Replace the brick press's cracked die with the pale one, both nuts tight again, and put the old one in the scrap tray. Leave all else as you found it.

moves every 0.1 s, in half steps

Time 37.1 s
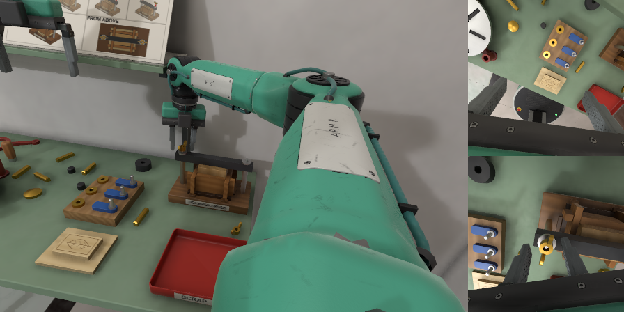C530 R467583405494600501597506522043e534523334 L404530377499600500598501517110e348486303

R500498497500500500460
R500498497500500500460
R500498497500500500480
hold
hold
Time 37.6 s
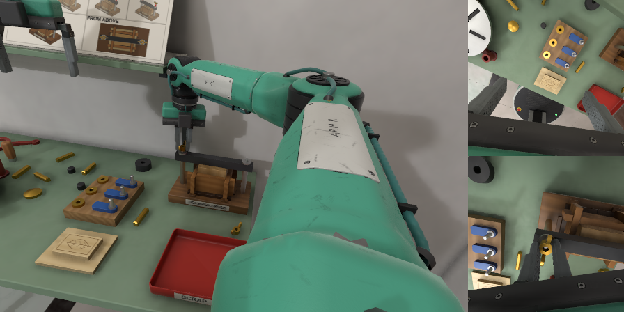C530 R467583405494600501597506522017e534523334 L404531377499600500598501517110e348486303

R497498498500474500500
R497496498503430500500
R497496498507400500500
R497496498507390500500
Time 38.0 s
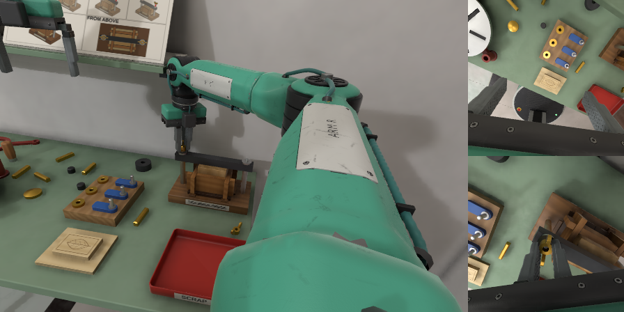C530 R467583405494600500579504561017e533523334 L404531377499600499598501517110e348486304

R497496498507388500500
R497496498506388499500
R496494495506388499500
R496494495507388500500
